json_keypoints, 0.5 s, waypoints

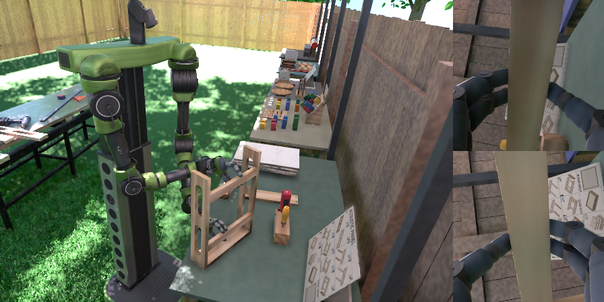R 498 96 1159, 98 -18 -13, -13 3 -99, 31, tips 0 -23 143, 12 25 146, -12 25 147. L 486 17 897, 97 -17 14, 14 -3 -99, 31, tips 0 24 144, 12 -24 146, -12 -24 146. Base. Camera 1023 -884 1867, -46 76 -46, 84 55 6
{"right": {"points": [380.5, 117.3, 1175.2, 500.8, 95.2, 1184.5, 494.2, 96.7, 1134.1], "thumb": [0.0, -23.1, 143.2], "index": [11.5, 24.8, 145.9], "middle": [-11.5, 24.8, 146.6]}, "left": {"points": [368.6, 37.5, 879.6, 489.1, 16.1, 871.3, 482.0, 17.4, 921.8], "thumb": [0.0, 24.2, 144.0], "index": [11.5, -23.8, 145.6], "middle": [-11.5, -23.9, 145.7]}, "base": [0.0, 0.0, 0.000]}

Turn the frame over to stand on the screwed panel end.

{"right": {"points": [380.8, 117.6, 1175.1, 501.5, 95.4, 1187.7, 494.1, 97.1, 1130.7], "thumb": [0.0, -26.0, 143.5], "index": [11.5, 28.7, 146.0], "middle": [-11.5, 28.8, 146.8]}, "left": {"points": [368.2, 37.8, 879.9, 489.1, 16.2, 868.2, 481.2, 17.6, 925.1], "thumb": [0.0, 28.3, 144.4], "index": [11.5, -27.3, 146.2], "middle": [-11.5, -27.4, 146.3]}, "base": [-0.1, 0.0, 0.000]}
